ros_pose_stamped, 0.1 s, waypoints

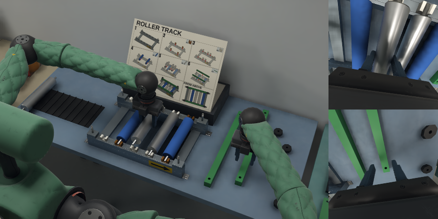R 646 -503 86, 0 0 -100, 3 -100 0, 46. L 661 -93 93, 0 0 -100, 1 -100 0, 43. Base. Camera -390 -682 1322, 65 32 -69, 43 -90 -1
right_pose: {position: {x: 0.6459, y: -0.5028, z: 0.0860}, orientation: {x: 1.000, y: 0.016, z: 0.000, w: 0.001}}
right_gripper: {position: 0.0460}
left_pose: {position: {x: 0.6610, y: -0.0925, z: 0.0930}, orientation: {x: -1.000, y: -0.006, z: -0.002, w: 0.002}}
left_gripper: {position: 0.0434}
base: {forward: 0.0000, left: 0.0000, turn_left: 0.000}

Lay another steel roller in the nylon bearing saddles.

right_pose: {position: {x: 0.6456, y: -0.5030, z: 0.0860}, orientation: {x: 1.000, y: 0.012, z: 0.004, w: 0.000}}
left_pose: {position: {x: 0.6607, y: -0.0917, z: 0.0838}, orientation: {x: -1.000, y: -0.008, z: -0.003, w: -0.002}}
left_gripper: {position: 0.0336}
